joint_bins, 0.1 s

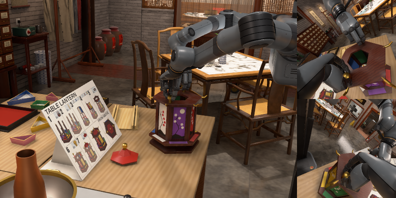R joints 80 53 -79 102 123 -60 -62, 492 -17 257, -1 0 -100, -43 90 0, 16, tips 17 31 123, 25 62 125, 6 64 125, -14 42 57. L joints 85 83 -100 127 81 -29 12, 522 153 257, -1 0 -100, -61 79 1, 16, tips 18 -32 123, 25 -64 124, 6 -65 124, -13 -41 58. Torso joints 791. Base. Camera 287 1460 712, 23 -91 -33, -97 -26 3

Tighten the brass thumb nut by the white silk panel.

128 128 128 128 128 128 128 3 128 128 128 128 128 128 128 128 128 128 128 128 128 128 128 128 128 128 128 3 128 128 128 128 128 128 128 128 128 128 127 127 128 128 128 128
